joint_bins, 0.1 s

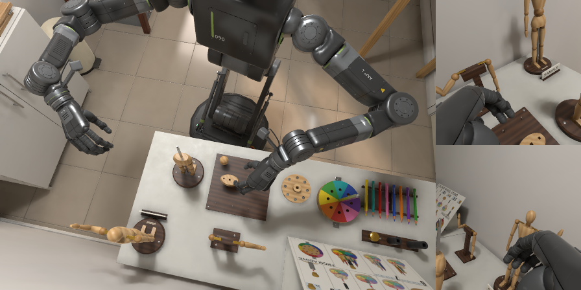R joints 73 54 -57 85 121 -57 -19, 535 -183 313, -6 57 -82, 68 62 38, 50, tips 15 14 125, 21 79 126, 4 80 125, -12 80 122, -27 82 109. L joints 53 73 -59 123 64 -48 61, 433 214 174, -1 -47 -89, -100 2 0, 47, tips 15 -16 124, 24 -78 125, 7 -78 125, -10 -40 66, -22 -39 60. Torso joints 321. Base. Camera 645 222 1033, -30 -14 -94, -43 90 0

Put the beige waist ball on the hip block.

128 128 128 128 128 128 128 133 128 128 128 128 128 128 128 128 128 128 128 128 128 128 128 121 129 124 122 130 139 116 126 128 128 128 128 128 128 128 128 128 128 128 128 128 128 128 128 128 128 128
